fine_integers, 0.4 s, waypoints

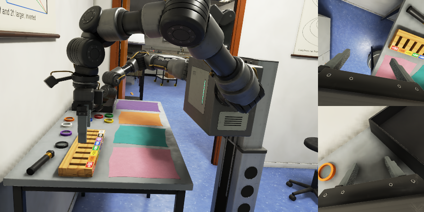R 627 -503 16, 60 -38 -70, -53 -85 0, 73. L 560 326 212, 0 0 -100, 0 -100 0, 110. Base. Camera 499 1008 464, -19 -95 -25, -98 18 9
62705,-50326,1563,26091,-7545,10864,7289,55986,32639,21237,-31415,1,5,11000,0,0,0

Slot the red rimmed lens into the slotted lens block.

61838,-49922,3731,26288,-7160,10928,7300,55968,32672,21246,-31416,0,2,11000,1,0,2
